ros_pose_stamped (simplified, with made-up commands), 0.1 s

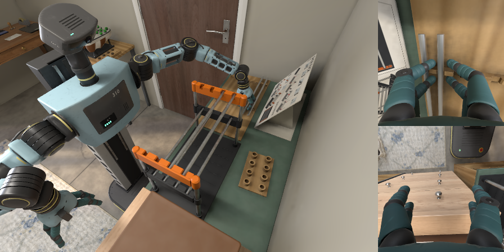R 302 -340 255, 0 0 -100, 0 100 0, 112, tips 19 -66 131, 19 66 131, -19 66 131, -19 -66 131. L 480 585 29, 25 2 -97, -97 -5 -25, 19, tips 19 18 131, 19 -18 131, -19 -18 131, -19 18 131. Base. Camera 707 -274 835, -41 52 -75, 83 55 -7
right_pose: {position: {x: 0.3019, y: -0.3400, z: 0.2550}, orientation: {x: 0.000, y: -1.000, z: 0.001, w: 0.001}}
right_gripper: {position: 0.1117}
right_thumb: {thumb_x: 0.0186, thumb_y: -0.0659, thumb_z: 0.1311}
right_index: {index_x: 0.0186, index_y: 0.0658, index_z: 0.1312}
right_middle: {middle_x: -0.0186, middle_y: 0.0658, middle_z: 0.1312}
right_ring: {ring_x: -0.0186, ring_y: -0.0657, ring_z: 0.1312}
left_pose: {position: {x: 0.4796, y: 0.5847, z: 0.0289}, orientation: {x: -0.719, y: 0.684, z: -0.087, w: 0.093}}
left_gripper: {position: 0.0193}
left_thumb: {thumb_x: 0.0188, thumb_y: 0.0177, thumb_z: 0.1314}
left_index: {index_x: 0.0186, index_y: -0.0177, index_z: 0.1310}
left_middle: {middle_x: -0.0186, middle_y: -0.0181, middle_z: 0.1312}
left_ring: {ring_x: -0.0186, ring_y: 0.0178, ring_z: 0.1310}
base: {forward: 0.0000, left: 0.0000, turn_left: 0.000}

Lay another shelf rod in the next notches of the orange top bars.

right_pose: {position: {x: 0.3017, y: -0.3400, z: 0.2550}, orientation: {x: 0.000, y: -1.000, z: 0.001, w: 0.000}}
right_thumb: {thumb_x: 0.0186, thumb_y: -0.0658, thumb_z: 0.1312}
right_index: {index_x: 0.0186, index_y: 0.0657, index_z: 0.1312}
right_middle: {middle_x: -0.0186, middle_y: 0.0657, middle_z: 0.1312}
left_pose: {position: {x: 0.4794, y: 0.5841, z: 0.0289}, orientation: {x: -0.719, y: 0.684, z: -0.087, w: 0.094}}
left_gripper: {position: 0.0190}
left_index: {index_x: 0.0186, index_y: -0.0175, index_z: 0.1309}
left_middle: {middle_x: -0.0186, middle_y: -0.0184, middle_z: 0.1309}
left_ring: {ring_x: -0.0186, ring_y: 0.0178, ring_z: 0.1309}
base: {forward: 0.0001, left: -0.0001, turn_left: 0.000}
